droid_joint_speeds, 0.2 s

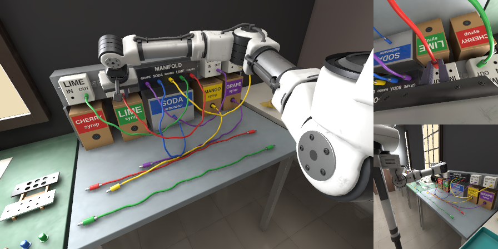R joints 24 101 -88 99 63 -82 78, 847 222 256, 64 -1 -77, 2 100 0, 14. Torso joints 645. Base. Camera 184 253 499, 77 -34 -54, -43 -90 -5

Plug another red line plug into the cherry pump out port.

[-0.05, -0.05, -0.03, -0.22, -0.03, 0.10, -0.14, 1.00, 0.000, 0.000, 0.000, 0.00]
